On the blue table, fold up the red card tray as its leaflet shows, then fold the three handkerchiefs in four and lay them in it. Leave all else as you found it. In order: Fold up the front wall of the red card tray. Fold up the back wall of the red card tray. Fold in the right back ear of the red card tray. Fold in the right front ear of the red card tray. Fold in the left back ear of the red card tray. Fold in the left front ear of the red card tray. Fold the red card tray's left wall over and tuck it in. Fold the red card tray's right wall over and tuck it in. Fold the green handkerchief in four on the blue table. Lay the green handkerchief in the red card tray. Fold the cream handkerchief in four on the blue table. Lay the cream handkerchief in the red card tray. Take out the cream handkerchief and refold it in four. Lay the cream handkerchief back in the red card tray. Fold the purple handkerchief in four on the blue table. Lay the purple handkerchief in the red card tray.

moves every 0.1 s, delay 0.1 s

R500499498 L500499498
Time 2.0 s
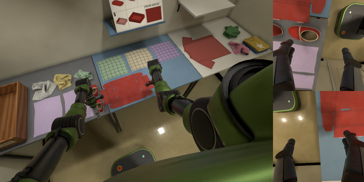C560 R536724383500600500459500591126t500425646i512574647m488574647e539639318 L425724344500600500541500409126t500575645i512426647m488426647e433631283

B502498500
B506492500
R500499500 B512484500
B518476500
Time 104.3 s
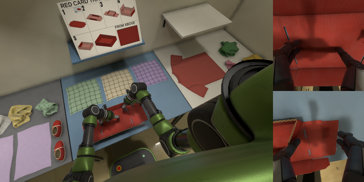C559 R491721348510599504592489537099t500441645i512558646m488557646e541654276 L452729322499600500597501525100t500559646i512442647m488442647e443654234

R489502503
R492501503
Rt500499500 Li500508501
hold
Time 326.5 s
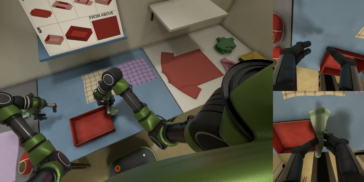C560 R457673330500600500591500541000t500496645i512511646m488510646e530652283 L375676317500600500582500557040t500529645i512472647m488472647e419647248

R505498488
R505497485
R505498483500501500500
R502498483
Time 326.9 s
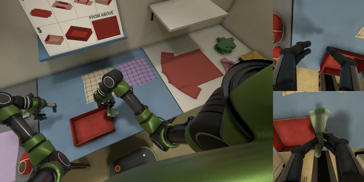C560 R458672326500600500592500540000t500496645i512511646m488510646e532653280 L375676317500600500582500557040t500529645i512472647m488472647e419647248

R500500484500501500500
R496501486501501499500
R492503487501501497500
R488505489501501497500
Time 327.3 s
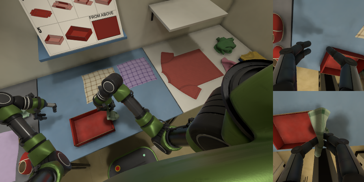C560 R457672321501600501592499539000t500496645i512511646m488510646e533653278 L375676317500600500582500557040t500529645i512472647m488472647e419647248

R486506489501500497500
R486507490502500497500
R486508491502500496500
R487510492502500496500
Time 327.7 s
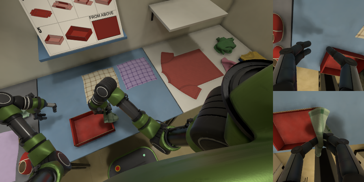C560 R453675317506600502592494539000t500496645i512511646m488510646e530653278 L375676317500600500582500557040t500529645i512472647m488472647e419647248

R488511493502500497500
R488512493502500497500
R489513494502500497500
R489513494501500497500
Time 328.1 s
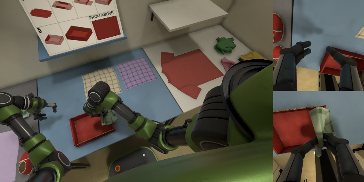C560 R448679315510599505592489538000t500496645i512511646m488510646e527652278 L375676317500600500582500557040t500529645i512472647m488472647e419647248

R489514494501500496500
R489514494501500496500
R489513495502500497500
R489513495502500497500
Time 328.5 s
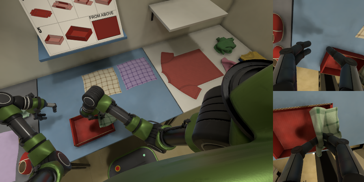C560 R444683314515599506591484538000t500496645i512511646m488510646e525652279 L375676317500600500582500557040t500529645i512472647m488472647e419647248

R490514495
R490514494501500498500
R490514494501500498500
R490514495501500498500
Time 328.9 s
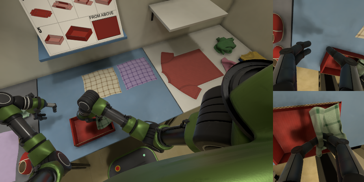C560 R440689312519598508590480538000t500496645i512511646m488510646e521651279 L375676317500600500582500557040t500529645i512472647m488472647e419647248

R490515494501500498500
R491515494
R490514495501500499500
R490514495501500498500
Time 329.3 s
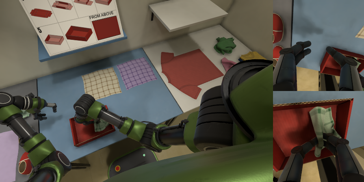C560 R437694310521597509590477538000t500496645i512511646m488510646e519650279 L375676317500600500582500557040t500529645i512472647m488472647e419647248

R490514495501500498500
R489513494
R489512494501500500500
R489511494
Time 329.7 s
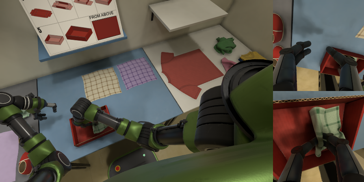C560 R432699308523597510589475537000t500496645i512511646m488510646e515649279 L375676317500600500582500557040t500529645i512472647m488472647e419647248

R491510495
R493507496
R495504497
hold
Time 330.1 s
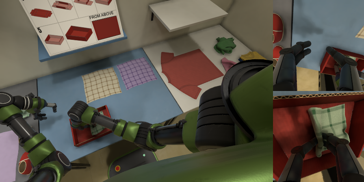C560 R429703307524597510589474537000t500496645i512511646m488511646e513648279 L375676317500600500582500557040t500529645i512472647m488472647e419647249

hold
R501500499500500500500
R501500499
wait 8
R500499499t500511494i500491496m500492496
R499498499t500495499i500502499m500503499
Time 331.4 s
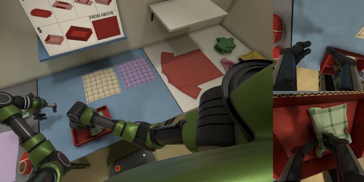C560 R428703306524597510589474537000t500496645i512511646m488511646e512648279 L375676317500600500582500557040t500529645i512472647m488472647e419647249

R498498498t500480501i500514500m500514500
R498498498t500476501i500517501m500517501
R498497498t500480501i500515501m500515501
Rm500508500
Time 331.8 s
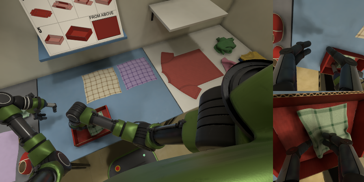C560 R427703306524597510589474537029t500477645i512523647m488523646e512648279 L375676317500600500582500557040t500529645i512472647m488472647e419647248

R498497499i500503500m500503500
R498498498t500499500
R498497498
R498497498
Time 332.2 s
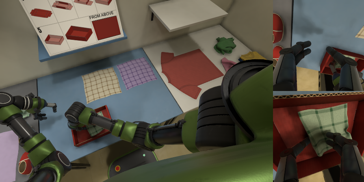C560 R426702305524597510589474537040t500471645i512528647m488528646e511647279 L375676317500600500582500557040t500529645i512472647m488472647e419647248

hold
R499498498
R499498498
R498497498
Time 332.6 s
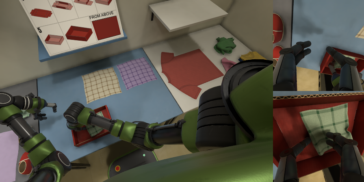C560 R425702305524597510589474537040t500471645i512528647m488528647e510647279 L375676317500600500582500557040t500529645i512472647m488472647e419647249

R498496498
R497495498
R495492497
R493489496
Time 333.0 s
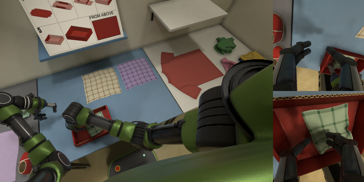C560 R424700305524597510589474537040t500471645i512528647m488528647e509646279 L375676317500600500582500557040t500529645i512472647m488472647e419647249

R492486496
R492484497
R494483500499501503500
R497482503498503506500
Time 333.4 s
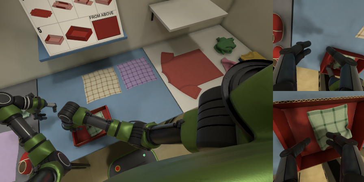C560 R421697303524597510589474537040t500471645i512528647m488528647e506645279 L375676317500600500582500557040t500529645i512472647m488472647e419647249

R501481507497505509500
R504481508496505510500
R506481509497505509500
R507481510497505508500
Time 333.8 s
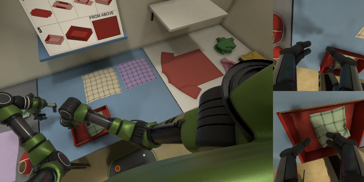C560 R420689306514599505593485533040t500471645i512528647m488528647e510647280 L375676317500600500582500557040t500529645i512472647m488472647e419647248

R508482509498504507500
R509482510498504507500
R509483508498504506500
R509486507498504505500
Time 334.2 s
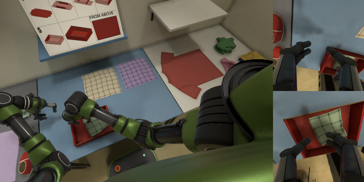C560 R422684309506600503595493529040t500471645i512528647m488528647e514648281 L375676317500600500582500557040t500529645i512472647m488472647e419647248

R507489506499503504500
R505492504499502503500
R503495502
hold
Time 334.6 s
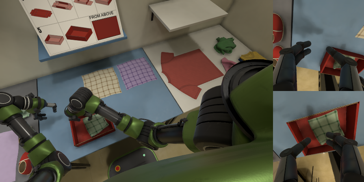C560 R424680311500600500597500525040t500471645i512528647m488528647e517649281 L375676317500600500582500557040t500529645i512472647m488472647e419647248

R502499500
hold
hold
R504499504500502501500 L503500503500498500500
R507499510500503501500 L505501508500496500500
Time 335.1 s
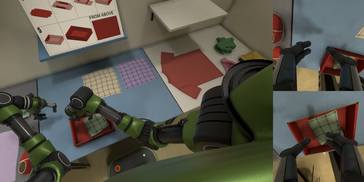C560 R425679312500600500597500525040t500471645i512528647m488528647e517649281 L375676317500600500582500557040t500529645i512472647m488472647e419647249

R512500518500506500500 L509502515500493500500
R516500526500508500500 L512503520500491500500
R520500533500510500500 L514505525500489500500
R523500537500512500500 L516506529500487500500
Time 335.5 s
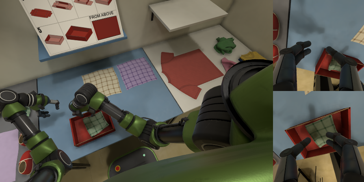C560 R429680320500600500599500516040t500471645i512528647m488528647e519650282 L378677323500600500576500565040t500529645i512472647m488472647e420647250

R524500539500513500500 L517506531500485501500
R525500540500513500500 L518506532501485501500
R525500541501513500500 L518506532501485500500
R525500541501513500500 L517506532501485500500
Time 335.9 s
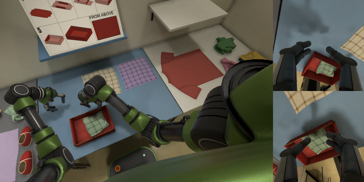C560 R437680334500600500600500500040t500471645i512528647m488528647e522650285 L384680335500600500563500578040t500529645i512472647m488472647e422646254

R524501541501513500500 L517506532500485500500
R523502541500513500500 L517506532501485500500
R521504541500513500500 L518507531501486500500
R519505542500514500500 L518509530501486501500
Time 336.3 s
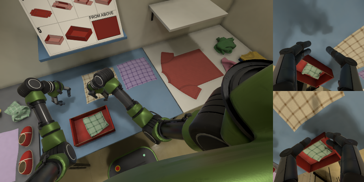C560 R445681348499600499599501484040t500471645i512528647m488528647e523650289 L389683346500600500548500588040t500529645i512472647m488472647e424645258

R517507542501514500500 L518509530500486501500
R515509542501515500500 L519509530501486500500
R513511543501515500500 L519510530501487500500
R512512544501516500500 L519511529501487500500
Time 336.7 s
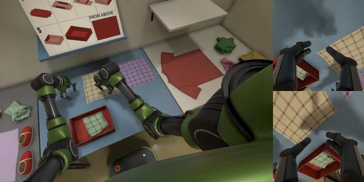C560 R450684364499600500594500467040t500471645i512528647m488528647e522648294 L396686357500600500533500595040t500529645i512472647m488472647e426643263

R512513543500516500500 L518510529501487501500
R512513543500515500500 L518511529501487501500
R512514542500515500500 L518512528501487500500
R511515542501515500500 L517514528500487500500
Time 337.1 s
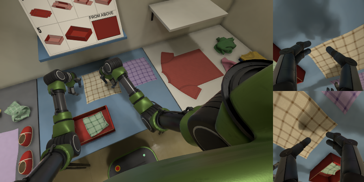C560 R454688377499600499588500452040t500471645i512528647m488528647e521646299 L401690366500600500519500598040t500529645i512472647m488472647e428642267

R508518540501514500500 L515517526500488500500
R506521537501513500500 L514518525501490501500
R503522532501511500500 L511519521501492501500
R501522526501509500500 L509519517501494500500
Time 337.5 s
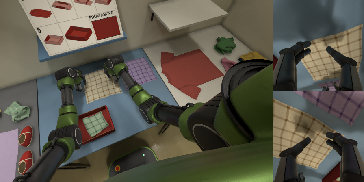C560 R456695391499600499578500438040t500471645i512528647m488528647e519641307 L406696375500600499505501600040t500529645i512472647m488472647e429637274

R499519519501507500500 L506516513501495500500
R499514512501505500500 L504512509
R499508506
L501502501
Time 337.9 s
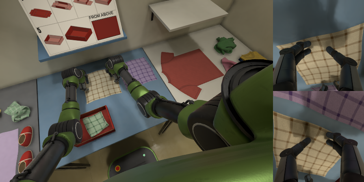C560 R456702398500600500573500431040t500471645i512528647m488528647e516637313 L408702380500600500500500600040t500529645i512472647m488472647e430634279

R501500500 L501499499
hold
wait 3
R499499499
hold
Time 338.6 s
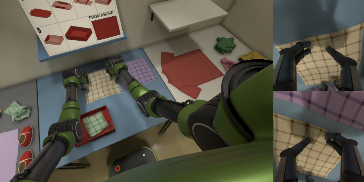C560 R456702399500600500573500431040t500471645i512528647m488528647e516637314 L408702380500600500500500600040t500529645i512472647m488472647e430634279

hold
hold
L500500499
R499503498 L500503498500499500500
R499507497 L499507498
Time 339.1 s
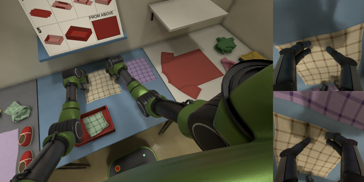C560 R456702399500600500573500431040t500471645i512528647m488528647e515637314 L408703380500600500500500600040t500529645i512472647m488472647e430634279

R498510497 L498509497
R498510497 L498510497500500500500
R499508498 L499508498
R500507498 L499507498
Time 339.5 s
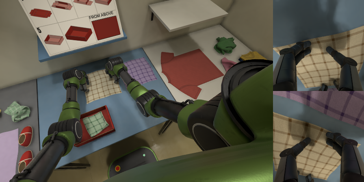C560 R455705398500600500573500431040t500471645i512528646m488528646e515636314 L407705380500600500499500600040t500529645i512472646m488472647e429633280

R500506498 L499506498
R500504499 L499504499
hold
Ri500501501m500501501 Lm500499500
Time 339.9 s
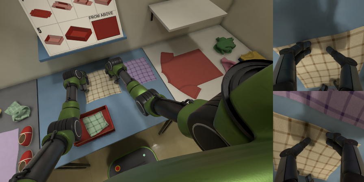C560 R454705399500600500573500431040t500471645i512528646m488528646e514636316 L407705381500600500499500600040t500529645i512473646m488473646e429632282

L500504498
Li500499501m500499501
R500504498
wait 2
Rt500505500i500496500m500496500 Lt500495500i500504500m500504500
R500503498 Lm500505500
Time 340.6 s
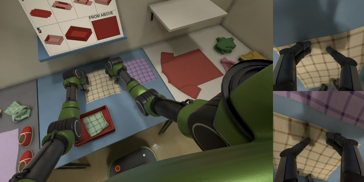C560 R454705399500600500573500431039t500472645i512528646m488528646e514636315 L407705381500600500499500600039t500529645i512473646m488473646e429633281

Rt500505500i500496500m500496500 L500503498t500495500i500505500
Rt500505500i500496500m500496500 Lt500495500i500504500m500505500
Rt500505500i500496500m500496500 Lt500495500i500504500m500504500
Rt500505500m500496500 Lt500495500i500504500m500504500
